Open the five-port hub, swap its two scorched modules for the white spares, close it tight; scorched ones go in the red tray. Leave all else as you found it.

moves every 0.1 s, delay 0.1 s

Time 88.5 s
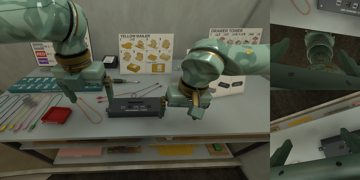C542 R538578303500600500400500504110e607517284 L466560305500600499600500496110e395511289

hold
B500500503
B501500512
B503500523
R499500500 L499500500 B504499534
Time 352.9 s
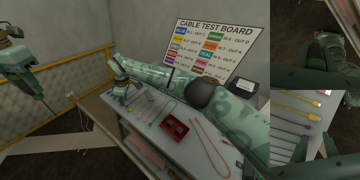C542 R485600339500600500483500402035e546547302 L423550307500600500600500494029e371513259

B506490536
B505493527
B503496516
hold
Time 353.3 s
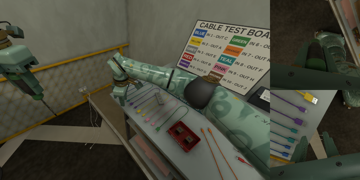C542 R484600339500600500483500402035e546547302 L423550307500600500600500494029e371513259

hold
R505499499500502500500 B500500500
R526497498500509500500
R548495497500517500503
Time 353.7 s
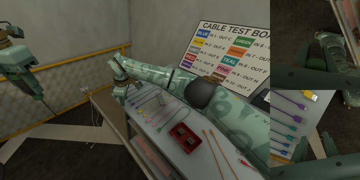C542 R485600339500600500481500402035e547547302 L424550307500600500600500494029e371513260

R560495496500521500500
R562497496500522500500
R562498496499522500500
R561498496499522500500
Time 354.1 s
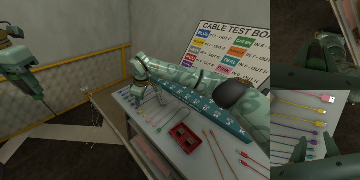C542 R509598338500600501454501411038e572548302 L423550307500600500600500494029e371513259

R561499496499522500500
R562500496500523500500
R562499496500522500500
R561499496499522500503
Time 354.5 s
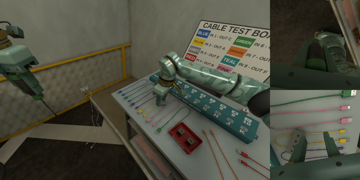C542 R536598337499600501427500432038e595550294 L423550307500600500600500494029e371513259

R561500496499522499500
R561500496499522499500
R561500496500521500500
R560499496500521500500
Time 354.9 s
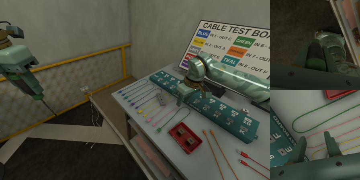C542 R563598336500600500408500460041e612551283 L423550307500600500600500494029e371513259

R559500496500522499500
R560500497500522499500
R561500497500521499500
R560500496500521500500
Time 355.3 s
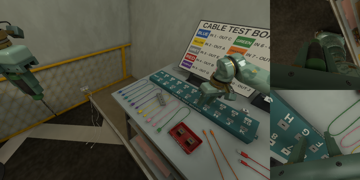C542 R590598334499600500400500492041e623550270 L423550307500600500600500494029e371513259

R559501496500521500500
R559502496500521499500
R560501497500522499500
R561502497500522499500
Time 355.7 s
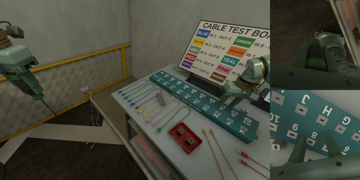C542 R617599333499600500403499525041e629549262 L423550307500600500600500494029e371513259

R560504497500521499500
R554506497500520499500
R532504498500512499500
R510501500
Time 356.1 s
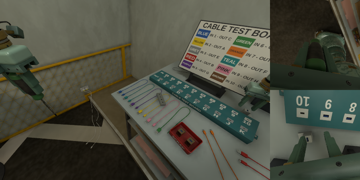C542 R643601332499600500417499555041e629548261 L423550307500600500600500494029e371513259

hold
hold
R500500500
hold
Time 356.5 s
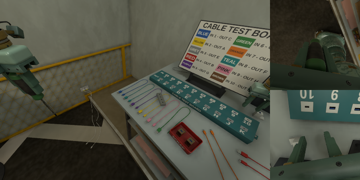C542 R645601332500600500418500558041e629548262 L423550307500600500600500494029e371513260

hold
R521494494503504498500
R542491489505508496500
R550499487505510496500
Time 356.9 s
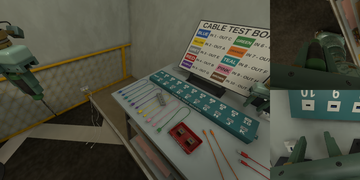C542 R649600331501600501420500560041e630548260 L424550307500600500600500494029e371513259

R545509489505509497500
R527509493503505497500
hold
hold
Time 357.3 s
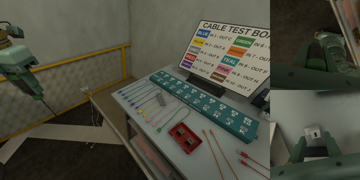C542 R667602327506600507428499569041e630548258 L423550307500600500600500494029e371513259

R500499500500500500500
hold
hold
R499514502
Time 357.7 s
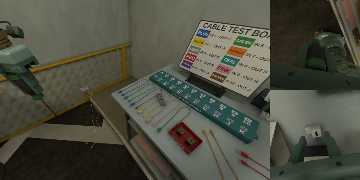C542 R667602327507599507428500569041e631548258 L423550307500600500600500494029e371513259

R499526503
R500524503
R500514501
R500505500
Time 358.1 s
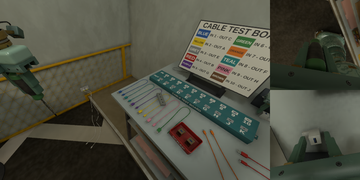C542 R667610328507600507428500569041e629551260 L423550307500600500600500494029e371513259

hold
hold
R500500499500499500460
hold
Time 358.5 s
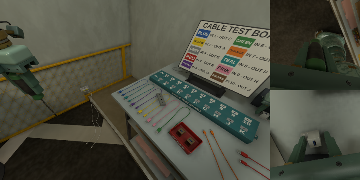C542 R667612328507599507428500569041e629552261 L423550307500600500600500494029e371513259

hold
R500499500
R500498500
R499493499
R499489499
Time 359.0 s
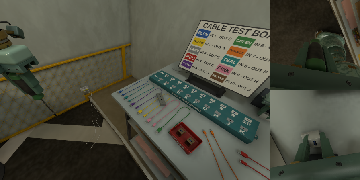C542 R667612328507600507427500568023e629552260 L423550307500600500600500494029e371513259

R500492499
R500497499
hold
hold
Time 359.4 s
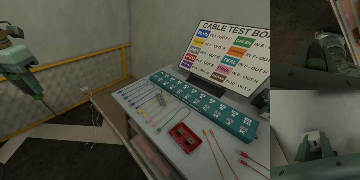C542 R667609328507600507427500568023e629551260 L423550307500600500600500494029e371513259

R500481500
R498466500
R486471495
R476483492e507506481
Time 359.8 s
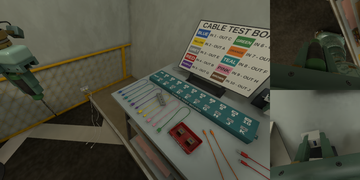C542 R667601328507599508427500568023e630548259 L423550307500600500600500494029e371513259

R482492493e503512488
hold
R499500500
hold
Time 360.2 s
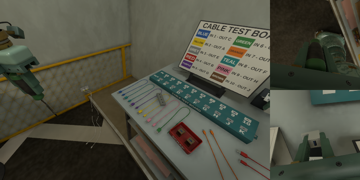C542 R660597325507599507427500568023e632550253 L423551307500600500600500495029e371514260

hold
B495498495
B485494487
B474489477
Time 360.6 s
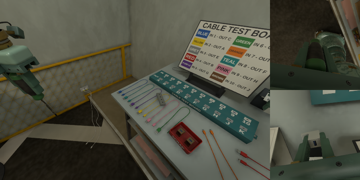C542 R660597325507600507427500568023e633550253 L424551307500600500600500494029e371513259

B464485469
B456483462
B452482458
B450481456
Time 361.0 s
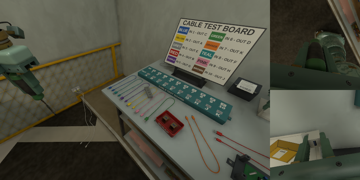C542 R660597326507600507427500568023e632550253 L423551307500600500600500494029e371513259

B452482458
B455483460
B461485466
B470488473
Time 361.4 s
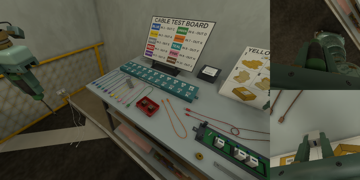C542 R660597326507599508427500568023e632550254 L423551307500600500600500494029e370514260

B481492483
B492496493
hold
hold
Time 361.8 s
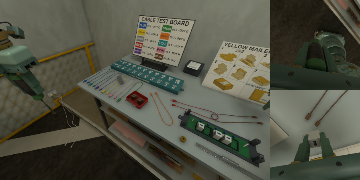C542 R660597326506599508427499568023e632550254 L423550307500600500600500494029e370514260

R500499499
hold
hold
hold
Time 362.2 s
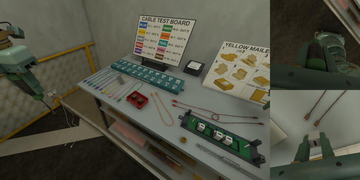C542 R660597326507599507427500568023e632550254 L423551307500600500600500494029e371514260

R476494494499484500500
R451490487498468501500
R442492483498463501500
R440496483498463502500
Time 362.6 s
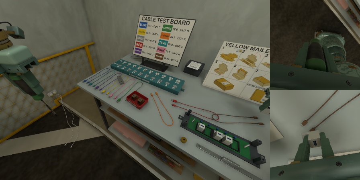C542 R650595323506600508413501549023e634549248 L423551307500600500600500494029e371513260

R440499484498463502500
R441500484498462502500
R440500484499462502500
R439500483500462502500
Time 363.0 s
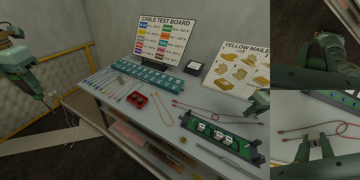C542 R624594316501600507400501494023e636546241 L423551307500600500600500494029e371513260

R440501484500463502500
R441503484500463502500
R442509485501462502500
R447513486502464502500
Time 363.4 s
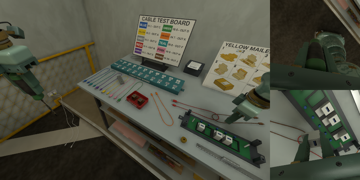C542 R598595309495600506419500441023e636548243 L423551307500600500600500494029e371513260

R468511491501478501500
R489507496
hold
R500500500
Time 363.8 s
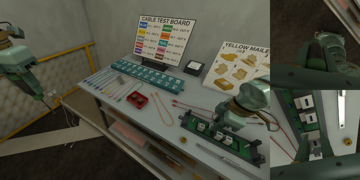C542 R583599305492600506443500418023e634552247 L424551307500600500600500494029e371513260

hold
hold
R501516499
R502529498
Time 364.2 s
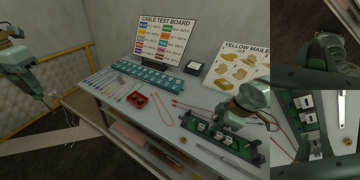C542 R583600305492600506443500418023e634552247 L423551307500600500600500494029e371514260

R502521498
R501506499
R500500499
hold
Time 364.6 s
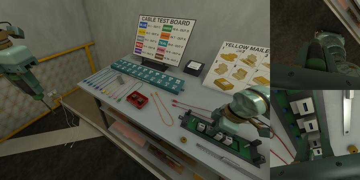C542 R584608305492600506443500418023e634555246 L423551307500600500600500494029e371513260

hold
R500500500
R499502500
R499505500501499500500
R500507500
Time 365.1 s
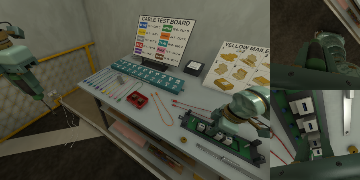C542 R583609305492600506443500418023e634555246 L423551307500600500600500494029e371513260

R500505499500500500500
hold
hold
R500500500500500500517
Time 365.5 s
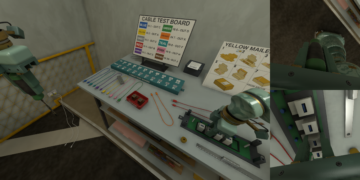C542 R583610305492600506443501418023e634555246 L423551307500600500600500494029e371513260

hold
hold
R500500499
R500489499
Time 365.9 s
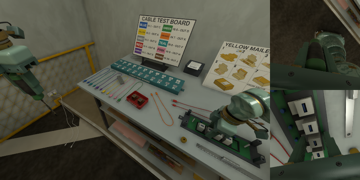C542 R583611305492600506443501418040e634556246 L423551307500600500600500494029e371513260

R500469500
R500456500
R500453500
R500452500
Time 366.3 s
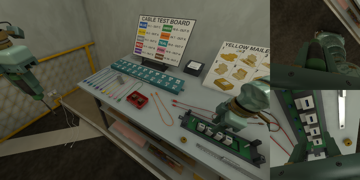C542 R583596305492599507444501417040e634552246 L423551307500600500600500494029e371513260

R500452500
R500464499
R500483499
hold
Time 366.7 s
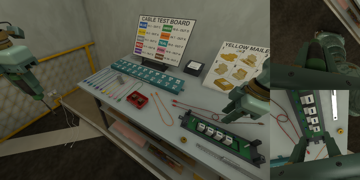C542 R583579305492599507444501417040e634546250 L424551307500600500600500494029e371513260

hold
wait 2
B500500501
B502499508
B506498520
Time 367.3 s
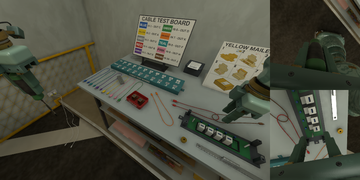C542 R583579305492599506444501417040e634546250 L423551307500600500600500494029e371513260

B511497534
B514496547
B517495557
B520495565
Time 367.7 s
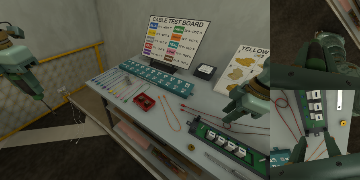C542 R583579305492599506444501417040e634546250 L423551307500600500600500494029e371513259

B521495570
B521495572
B521495569
B519495564
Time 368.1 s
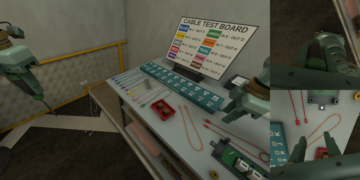C542 R583579305492600506444501417040e634546250 L423551307500600500600500495029e371513259

B516495556
B514496547
B511497535
B506498521
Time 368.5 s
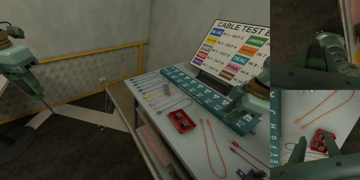C542 R583579305492600506444501417040e634546250 L423551307500600500600500494029e371514259

B503498507
B504493500
B507485499
B509483500
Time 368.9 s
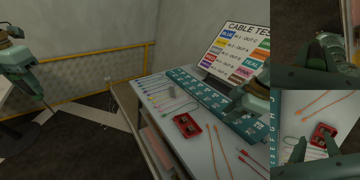C542 R584579305493600506444501417040e635546251 L424551307500600500600500494029e371514260

R502501501 B506489500
hold
hold
R498498499500500500500
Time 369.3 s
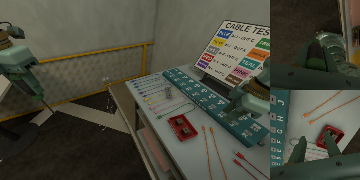C542 R583579305492599506444500417040e633546250 L423551307500600500600500494029e370513259

hold
hold
hold
hold
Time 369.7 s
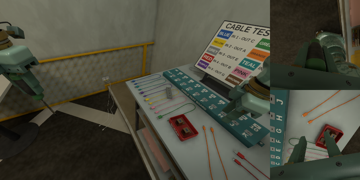C542 R583579305492599506444500417040e634546250 L423551307500600500600500494029e370513259

R500500499
hold
hold
R500503500 L500503500
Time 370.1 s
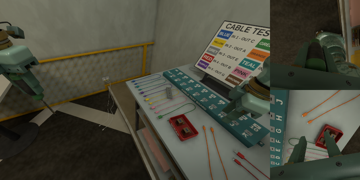C542 R583579305492599506444500417040e634546250 L423551307500600500600500494029e371513259

R500510500e500511502 L500510501e499512503
R500518501e501521504 L500518501e499522505
R500525501499500500500e502525504 L500524501499500500500e498528506
R500526500e502525502 L500526501e497529506
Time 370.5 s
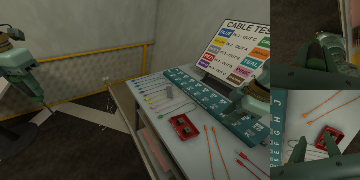C542 R583580303492600506444500417040e634547249 L423552306500600500600500494029e370515259

R500523499e502523501 L500523499e498525504
R500520499e502520501 L500520499e498519501
R500517499e502518502 L500517499e499514500
R500515499e502518502 L500514499e499512498
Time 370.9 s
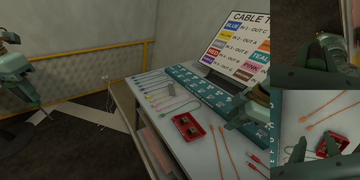C542 R583581299492600505444500417040e635548246 L423553301500600499600500494029e369516256

R500510499501500500500e502517503 L501510498e500511498
R500503499e501509502 L501503497501500500500
L500499498
hold
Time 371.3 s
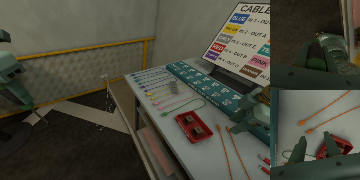C542 R583578294492600506443500418040e635546242 L423550297500600500600500495029e369513251

hold
R500501500
R505499495498498498503
R524496479491491490500
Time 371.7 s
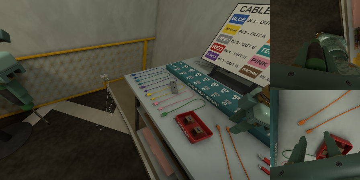C542 R583578295492600506444501417040e635547242 L423550297500600500600500494029e369513252

R543493465485486483500
R549491460485485484500
R548491458486486487500
R547492458488488490500
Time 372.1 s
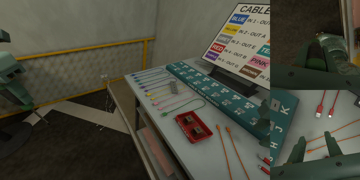C542 R599576282512599489459495409043e638539235 L423550297500600500600500495029e369513252

R547493458490490493500
R546493457492491495500e493468440
R545493457494491496500e484458438
R544493458496493497500e477461441
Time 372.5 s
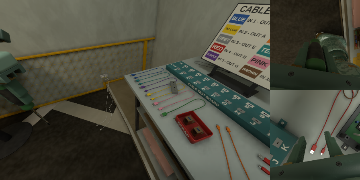C542 R619573264525594478473485405043e637528212 L423550297500600500600500495029e368513252

R543493459497494498500e475475446
R542494459498494499500
R543496458499495500500
R542496458499496500500
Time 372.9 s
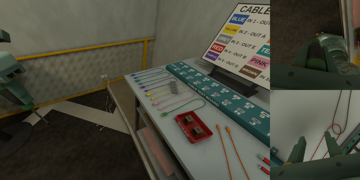C542 R638570246530592476483481403043e626516187 L423550297500600500600500495029e369513252

R541496458499496500500
R542498457499496500500e478502473
R541499457499497500500e482505479
R541499457499497499500e485503484
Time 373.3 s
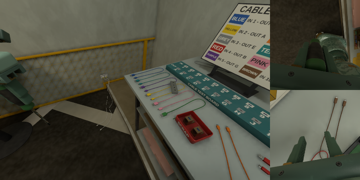C542 R657569228531592477489480403043e615514172 L423550297500600500600500495029e369513252

R541500457498497498500e489503488
R541501456496498497500e493504492
R540503456495498496500e496505495
R541504455494497494500e498507496
